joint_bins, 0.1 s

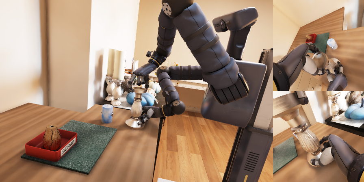R joints 83 -5 -119 116 -164 103 11, 428 124 28, 52 64 -56, 77 -63 0, 42, tips 18 8 125, 17 85 125, 6 44 68, -10 41 61, -22 40 55. L joints 142 19 -126 122 102 -83 136, 433 129 195, 0 0 -100, -63 -78 0, 64, tips 16 -7 125, 24 -85 126, 6 -87 125, -10 -40 63, -21 -39 56. Torso joints 597. Camera 154 874 397, 35 -90 -26, -91 -39 11

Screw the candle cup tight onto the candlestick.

128 128 128 128 128 128 128 71 128 128 128 128 128 128 128 128 128 128 128 128 128 128 128 128 143 129 139 109 140 100 132 128 129 128 128 128 128 128 128 128 128 128 128 128 128 128 128
